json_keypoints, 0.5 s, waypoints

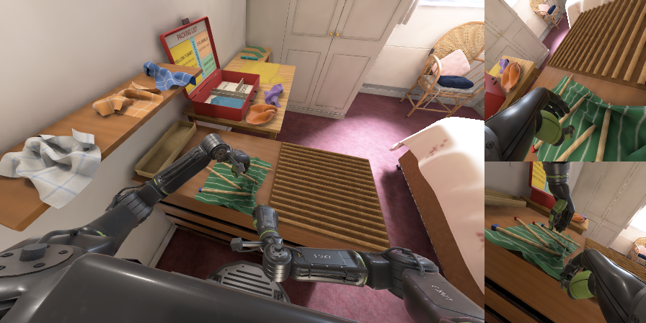R 335 18 710, 29 28 -91, 95 2 31, 0, tips 15 45 122, 21 56 125, 4 56 124, -13 53 122, -28 54 109. L 490 109 759, -7 4 -100, -81 58 8, 24, tips 15 -27 124, 21 -67 125, 4 -67 126, -12 -67 122, -28 -69 109. Base. Head 12 50. Camera 97 16 1315, 63 13 -77, 21 -98 0
{"right": {"points": [299.9, -15.0, 820.1, 325.6, 18.1, 707.3, 344.6, 18.5, 713.5], "thumb": [14.8, 45.1, 122.2], "index": [20.6, 55.8, 124.8], "middle": [4.1, 56.0, 124.0], "ring": [-12.6, 52.7, 121.9], "little": [-27.9, 53.9, 109.2]}, "left": {"points": [498.2, 103.8, 878.1, 471.6, 121.7, 760.4, 507.5, 95.9, 756.7], "thumb": [15.0, -27.4, 124.2], "index": [20.6, -66.6, 125.3], "middle": [3.9, -66.8, 125.5], "ring": [-12.3, -66.7, 121.8], "little": [-27.9, -68.7, 109.3]}, "base": [0.0, 0.0, 0.000], "head": [0.208, 0.872]}

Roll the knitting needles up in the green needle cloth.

{"right": {"points": [299.7, -14.9, 820.2, 325.4, 18.2, 707.3, 344.4, 18.6, 713.5], "thumb": [17.0, 55.1, 118.2], "index": [20.1, 47.5, 121.7], "middle": [4.2, 54.2, 123.3], "ring": [-12.6, 52.6, 121.9], "little": [-27.8, 53.9, 109.2]}, "left": {"points": [480.5, 75.0, 874.6, 462.2, 98.3, 757.0, 484.1, 69.9, 753.4], "thumb": [15.3, -32.2, 124.1], "index": [20.6, -63.2, 125.0], "middle": [3.9, -63.5, 125.1], "ring": [-12.3, -63.4, 121.8], "little": [-27.9, -66.0, 109.3]}, "base": [0.1, 0.0, 0.000], "head": [0.206, 0.872]}
